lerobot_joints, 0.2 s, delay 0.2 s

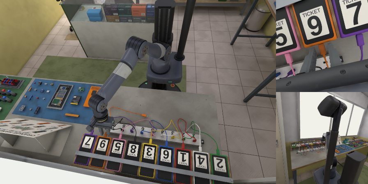R joints 26 54 44 9 64 -27, 681 -268 113, 35 -1 -94, -3 -100 0, 28. Torso joints 463. Base. Camera 889 9 908, -52 -14 -84, -14 99 -8
{"j1.pos": 26.0, "j2.pos": 53.7, "j3.pos": 44.1, "j4.pos": 9.1, "j5.pos": 63.9, "j6.pos": -27.2, "grip.pos": 25, "t1.pos": 463.2, "forward.pos": 0.0, "left.pos": 0.0, "turn_left.pos": 0.0}

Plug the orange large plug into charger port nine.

{"j1.pos": 27.6, "j2.pos": 47.5, "j3.pos": 48.8, "j4.pos": 11.6, "j5.pos": 67.8, "j6.pos": -22.4, "grip.pos": 25, "t1.pos": 463.3, "forward.pos": -0.2, "left.pos": 0.0, "turn_left.pos": 0.0}
